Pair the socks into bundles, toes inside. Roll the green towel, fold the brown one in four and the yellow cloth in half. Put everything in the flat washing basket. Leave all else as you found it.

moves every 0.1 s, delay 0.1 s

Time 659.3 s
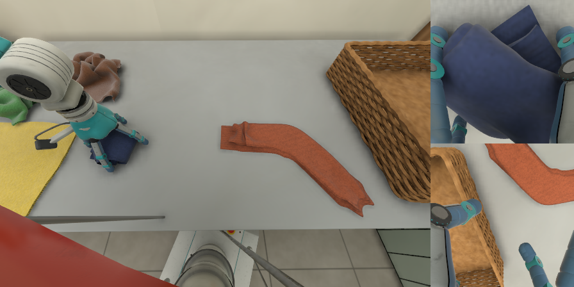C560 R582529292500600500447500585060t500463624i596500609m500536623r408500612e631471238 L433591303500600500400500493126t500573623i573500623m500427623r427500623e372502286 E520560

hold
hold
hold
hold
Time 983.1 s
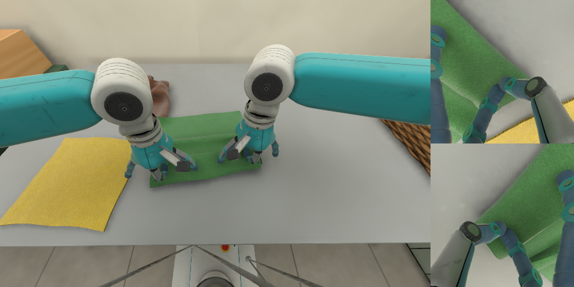C555 R519586302500600493485507599000t500496622i575500622m500506622r426500622e585521276 L468586292501600493515493401000t500505622i576500622m500495622r416500618e403525266 E500554

Rt500502499i508500496r491500496 Li507500496
Ri505500497r494500497
Ri503500498 Li503500498r499500499
R500499499501498500500t500501499i503500498m500498499r498500498 L500498499501501500500t500499499i503500498m500502499r498500499
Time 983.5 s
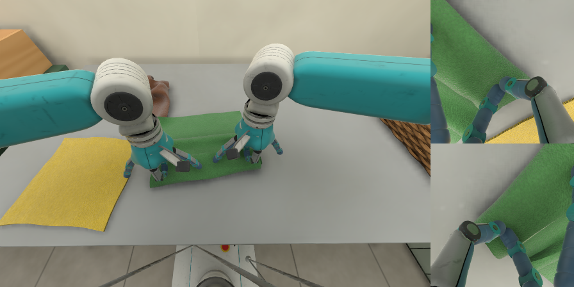C555 R519585302500600493485507599000t500495622i584500618m500506622r415500617e585521276 L468586292501600493515493401000t500505622i584500617m500495622r415500617e403525266 E500554

R500498498503495502500t500498500i506500496m500501500r495500496 L500498498504503499500t500502500i506500496m500498500r494500496
R501498497505492503500t500492501i509500493m500507501r491500494 L499498497506505499500t500507500i509500494m500493501r492500495
R501498497506491503500t500491501i509500493m500509501r490500493 L499498496507505499500t500508501i509500493m500491502r492500494
R500498497506491503500t500491501m500509501 L499498496507505499500t500508501i506500495m500491501r494500495
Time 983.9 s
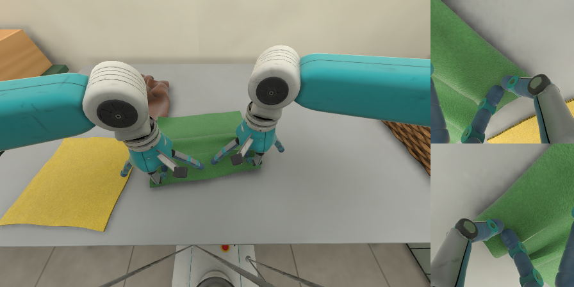C555 R519585302498600498477501597005t500491623i591500613m500509623r409500613e587521276 L468585291501600499510499400005t500510622i592500612m500491622r408500612e401525265 E500554

R500498498505492503500t500495500i504500497 L499498496506505498500m500495501
R500498498505492504500t500495500m500505500r499500499 L499498496506505498500t500504500i503500497m500495500r497500497
R501498498506491504500t500497500r498500498 L499498497507505499500t500502500m500497500r498500498
R500501496503495502500t500501500m500501500 L500501497504504500500t500498499i502500498m500504498r497500498
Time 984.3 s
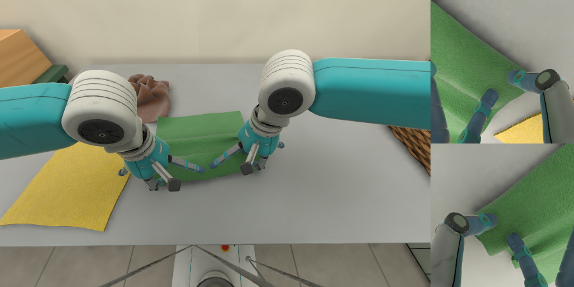C555 R519585301491599507463490592022t500482623i597500608m500517623r405500610e592521274 L468585290504599510501510401020t500517623i594500610m500484623r407500611e397525262 E500554

R500507496498502499500t500502500m500499500 L500506496499502501500t500494498i500500499m500510496r499500499
R500509496498502499500t500498500m500503500 L501509496499502501500r498500498
R500507496503495501500m500502500 L500508496504506499500t500499500i502500498m500501499
R501506496507489504500t500493500m500506500 L500506495508509498500t500507501i502500498m500490502r498500498
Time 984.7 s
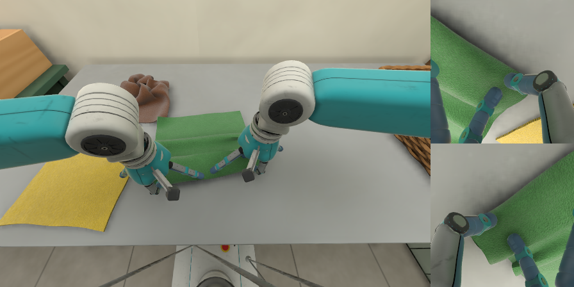C555 R519588300492599506463491592022t500482623i596500608m500518623r405500610e591522273 L468588289504599511498511401007t500512621i592500613m500492620r406500610e398525262 E500554

R501506497509486505500m500505500 L499505496510510498500t500509502i502500498m500487503
R501507498508489504500t500497500 L499506497509508499500m500491502
R500507499505495502500 L500507499506504500500m500495501
R500508499503499501500m500500501 L500508500504500501500i504500497m500499500
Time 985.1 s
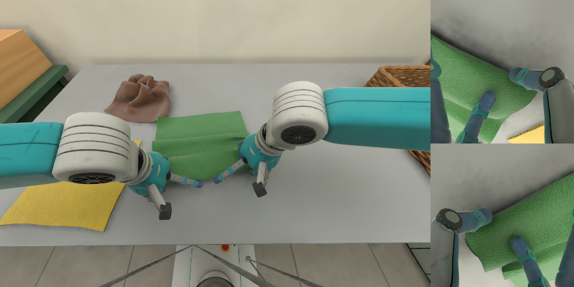C555 R519592299484597516449478583033t500477623i596500608m500523623r405500610e596523270 L468592288508597523485524404027t500520623i590500614m500480623r404500608e395526258 E500554

R500508500503500500500m500499500 L500509500503499500500
R500507500503501500500t500502499m500497499r499500499 L500507499503500500500t500498499i506500495m500503499
R500504500502501500500t500508497i498500501m500490496r501500500 L500503499503500501500t500493498i503500497m500509497r502500502
R501501500502500500500t500504500i499500500m500495500r499500499 Lt500498500i503500497m500501500r499500500
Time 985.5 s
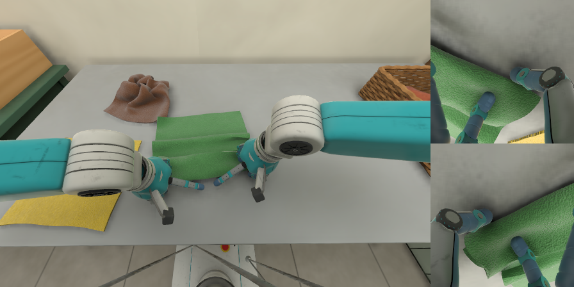C555 R519594300484597520450474583028t500479622i596500609m500521622r406500611e595524269 L468594288507596528486529405024t500518622i595500610m500481622r404500609e396528257 E500554

R501501499502500500500t500502501i501500499m500497501 L500501500502499501500t500493497i500500499m500511495r502500502
R501501499502501500500t500501502m500498502 Lt500499501i502500499m500500501r500500499
R501501499502501500500t500503501m500496501e501500500 L499500499502500501500t500498501m500501502
R501501499502500500500t500509496i498500502m500487494r498500499 L499500499503500501500t500499502m500500502
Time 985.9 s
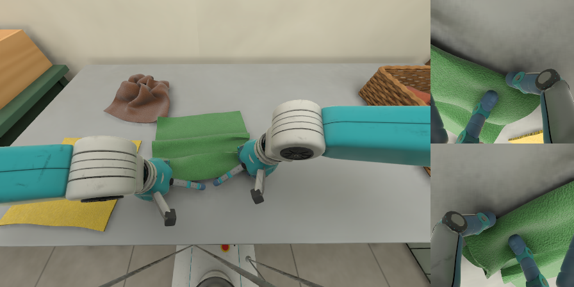C555 R519594300483596524450471582022t500483623i597500608m500518623r406500611e596524268 L468595288506595531486531406017t500514622i596500608m500484622r407500611e396528256 E500554

R501502499503500500500t500519489i495500504m500473483r501500501 L499501500504500500500t500497501m500502501
R502502499503501501500t500524484i495500504m500466474r504500503 L499501500504499500500t500496501m500503501
R502501499504501502500t500519487i495500504m500472479r505500504 L499501499505499500500t500496500m500504501
R502501499504500501500i495500504m500475482r505500504 L499502499504500500500m500505500
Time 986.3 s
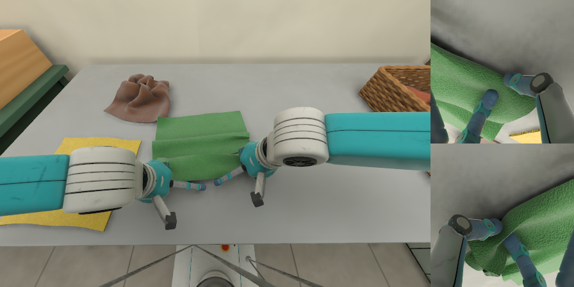C555 R519595300481594528451466581004t500491620i592500612m500508618r408500612e596525267 L468594289506593536487537408013t500511624i596500608m500485623r407500612e396529255 E500554

Ri495500504m500476482r505500504 L499502500502500501500t500497498m500505498
Ri494500504r506500504 Lt500488493i497500503m500518490r498500498
Ri494500504r504500503 Lt500481488i495500504m500527482r501500501
Ri494500504 Lt500478484i495500504m500532475r503500503
